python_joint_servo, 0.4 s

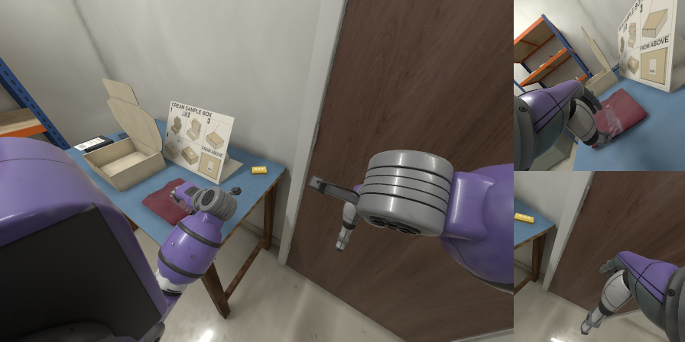R joints 114 22 -89 122 53 -97 97, 445 21 211, 0 0 -100, 100 0 0, 96, tips 15 -12 123, 21 106 124, 4 106 125, -13 107 122. L joints 18 13 12 124 -49 -100 64, 334 470 80, 0 44 -90, 0 -90 -44, 47, tips 15 -16 125, 21 -78 125, 4 -78 125, -12 -78 122. Torso joints 439. Base. Head 37 39. Camera 152 51 534, 63 46 -63, 59 -80 0
right.servo_j([1.994, 0.385, -1.545, 2.133, 0.930, -1.697, 1.699])
right.gripper.move(0.096)
right.move_thumb(0.015, -0.012, 0.123)
right.move_index(0.021, 0.106, 0.124)
right.move_middle(0.004, 0.106, 0.125)
right.move_ring(-0.013, 0.107, 0.122)
left.servo_j([0.309, 0.227, 0.209, 2.156, -0.848, -1.741, 1.111])
left.gripper.move(0.047)
left.move_thumb(0.015, -0.016, 0.125)
left.move_index(0.021, -0.078, 0.125)
left.move_middle(0.004, -0.078, 0.125)
left.move_ring(-0.012, -0.078, 0.122)
torso.move(0.439)
base.move(0.000, 0.000, 0.000)
head.move(0.637, 0.676)

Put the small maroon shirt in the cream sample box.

left.servo_j([0.314, 0.206, 0.214, 2.035, -0.864, -1.677, 1.204])
left.move_index(0.021, -0.078, 0.126)
left.move_middle(0.004, -0.078, 0.126)
left.move_ring(-0.012, -0.079, 0.122)
